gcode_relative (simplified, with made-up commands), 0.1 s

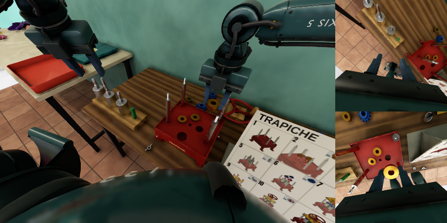R 420 -16 268, 1 -1 -100, -26 -96 1, 39. L 333 341 354, 25 8 -96, 34 -94 1, 50. Base. Head 20 47. Camera 104 26 534, 64 23 -74, 33 -94 0

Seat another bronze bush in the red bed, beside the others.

T1 G91 G1 X1.4 Y4.0 Z-18.2 A0.2 B0.2 C-0.2 S26.3
